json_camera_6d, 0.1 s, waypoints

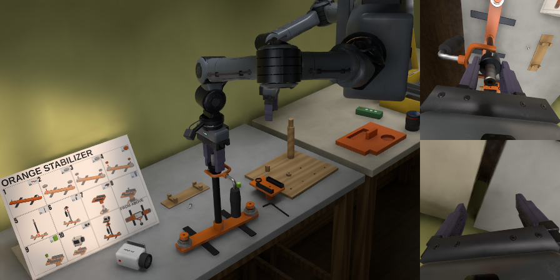R 247 -110 2252, 6 89 46, -30 45 -84, 94. L 14 70 1626, 6 89 46, -57 -34 74, 39. Base. Camera 1049, -6 -89 -46
{"right": {"position": [0.247, -0.110, 2.252], "rotation": [0.953, 0.084, -0.290, -0.296, 0.453, -0.841], "gripper": 0.094}, "left": {"position": [0.014, 0.070, 1.626], "rotation": [-0.816, 0.308, -0.489, -0.575, -0.341, 0.744], "gripper": 0.039}, "base": [0.000, 0.000, 0.000]}

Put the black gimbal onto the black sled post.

{"right": {"position": [0.246, -0.111, 2.251], "rotation": [0.953, 0.084, -0.290, -0.296, 0.453, -0.841], "gripper": 0.094}, "left": {"position": [0.014, 0.070, 1.626], "rotation": [-0.819, 0.306, -0.486, -0.571, -0.346, 0.745], "gripper": 0.049}, "base": [0.000, 0.000, 0.000]}
